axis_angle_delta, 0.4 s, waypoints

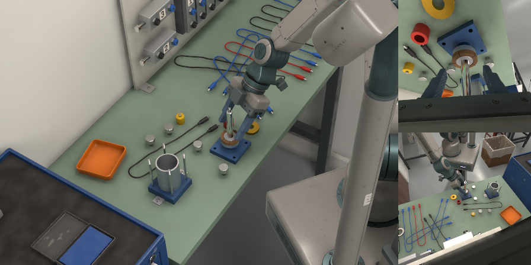R 405 210 83, -11 52 -85, -98 -20 0, 64. Base. Camera -677 629 1336, 65 -20 -74, -34 -94 -5

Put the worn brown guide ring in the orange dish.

position: -0.2 0.5 0.1; rotation: 0.33 0.18 0.93 0.4
base: 0.0 0.0 0.0
